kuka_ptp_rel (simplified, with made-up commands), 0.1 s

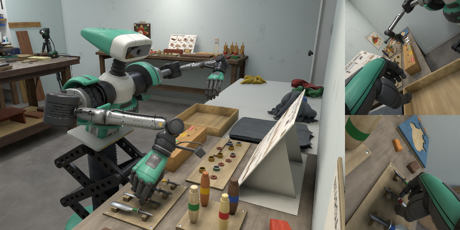R joints 132 60 -122 96 76 -111 113, 499 -425 27, -28 0 -96, 0 -100 0, 10, tips 15 29 124, 15 63 126, 6 44 74, -10 40 66, -21 39 60. L joints 69 91 -39 106 147 -80 -68, 427 291 150, 3 -34 -94, -8 94 -34, 34, tips 15 -22 125, 21 -71 125, 4 -71 126, -12 -72 122, -27 -74 109. Torso joints 136. Base. Camera 901 -1038 524, -43 84 -32, 89 45 0

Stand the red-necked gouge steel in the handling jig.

R: PTP_REL {A1 0.06, A2 0.07, A3 0.00, A4 0.05, A5 -0.03, A6 -0.04, A7 -0.04}
R: GRIP(8.0)
R: SET_thumb({thumb_x 0.0, thumb_y 2.5, thumb_z 0.0})
R: SET_index({index_x 0.6, index_y -3.3, index_z 0.0})
L: GRIP(34.2)
